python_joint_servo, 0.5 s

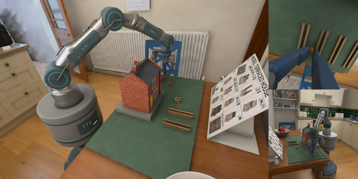R joints -58 51 72 -1 56 -41, 389 581 812, 1 0 -100, -99 -17 -1, 13. Torso joints 87. Base. Camera 774 -278 1341, -52 63 -57, 81 58 -9
arm.servo_j([-1.020, 0.897, 1.255, -0.009, 0.978, -0.716])
arm.gripper.move(0.013)
torso.move(0.087)
base.move(0.000, 0.000, 0.000)

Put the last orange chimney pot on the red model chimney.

arm.servo_j([-1.010, 0.755, 1.193, -0.003, 1.193, -0.730])
arm.gripper.move(0.008)
